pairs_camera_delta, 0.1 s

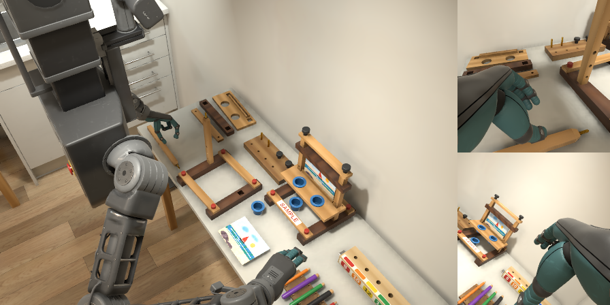R 128 295 1075, 29 37 88, 56 -81 16, 96, tips 15 -12 123, 21 106 124, 4 106 125, -13 107 122. L -240 -59 1806, 30 88 36, -83 43 -35, 37, tips 15 -21 125, 23 -73 126, 7 -72 125, -10 -40 66. Base. Camera 1366, -3 -68 -73

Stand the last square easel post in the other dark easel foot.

R: position x=+0 y=+0 z=+0 thumb thumb_x=+0 thumb_y=+0 thumb_z=+0 ring ring_x=+0 ring_y=+0 ring_z=+0 | L: position x=-14 y=-1 z=+13 rotation rx=+8.3 ry=-3.8 rz=+3.8 grip=-1 thumb thumb_x=+0 thumb_y=+1 thumb_z=+0 index index_x=+0 index_y=+0 index_z=+0 ring ring_x=+0 ring_y=+0 ring_z=+0 | base forward=+0 left=+0 turn_left=+0.0
